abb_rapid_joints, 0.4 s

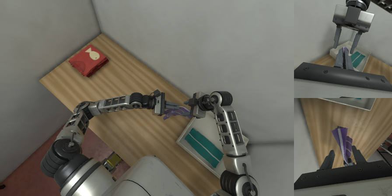R joints 91 13 -85 61 -74 88 115, 525 -14 1008, -13 29 -95, -92 -39 1, 54. L joints 28 34 -35 114 -116 34 -15, 499 29 1017, 56 -81 -18, -82 -57 0, 5. Torso joints 417. Base. Camera 224 61 1653, 31 16 -94, 63 -77 8
T_ROB_R: MoveAbsJ [91.4,13.3,-85.0,60.9,-74.4,88.1,115.1], vmax, fine, tool0;
T_ROB_R: g_MoveTo 54.4;
T_ROB_L: MoveAbsJ [27.8,34.4,-35.0,114.0,-116.3,33.9,-15.3], vmax, fine, tool0;
T_ROB_L: g_MoveTo 4.7;
Set_torso [417.5];
Set_base [0.0,0.0,0.0];

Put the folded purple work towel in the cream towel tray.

T_ROB_R: MoveAbsJ [90.3,13.5,-86.2,62.9,-75.9,85.5,119.2], vmax, fine, tool0;
T_ROB_R: g_MoveTo 51.4;
T_ROB_L: g_MoveTo 5.3;
